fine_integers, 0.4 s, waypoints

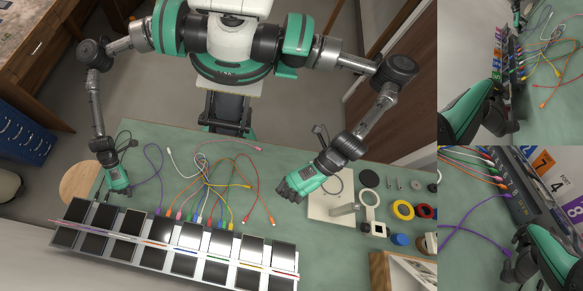R 525 -320 14, 8 -6 -100, 82 57 3, 23, tips 16 20 107, 17 73 108, 7 44 73, -10 40 64, -22 39 57. L 483 281 230, 33 15 -93, -42 91 0, 14, tips 17 -26 106, 17 -68 108, 6 -44 75, -10 -40 66, -21 -39 60. Base. Camera 672 90 909, -41 -9 -91, -20 98 0
52491,-32045,1381,14095,27026,-232,2339,1639,2022,10747,1651,7332,10786,659,4391,7332,-962,4043,6441,-2157,3937,5714,48284,28085,23018,-6011,27073,1108,1441,1727,-2637,10649,1735,-6790,10771,628,-4364,7451,-974,-4003,6628,-2126,-3868,5960,0,0,0

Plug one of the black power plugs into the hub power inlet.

54077,-33622,5264,9243,27247,-285,4801,1755,419,12418,1451,9032,12486,659,4395,7354,-965,4040,6591,-2137,3958,5828,48265,28092,23025,-6011,27071,1107,1497,1665,-2578,10602,1750,-6796,10737,637,-4373,7377,-989,-4024,6558,-2158,-3947,5889,7,6,2
